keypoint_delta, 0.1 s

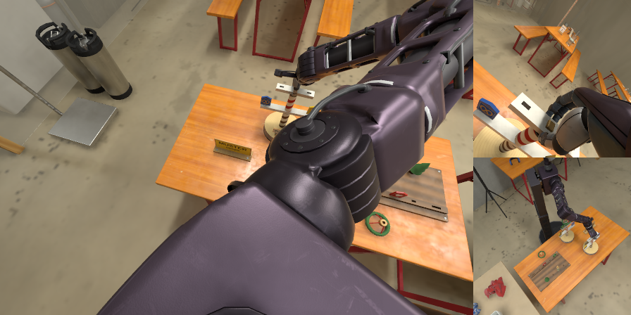R 203 520 500, 1 100 -1, 30 1 95, 20, tips 13 23 104, 20 56 105, 5 56 105, -8 36 47, -18 35 43. Base. Head -50 65. Camera 778, 0 91 42, 100 0 0

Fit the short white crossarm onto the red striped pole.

R499506500505500514495500486t502524491i498487496m499489496r500499501l500500500 B500500500 E500500
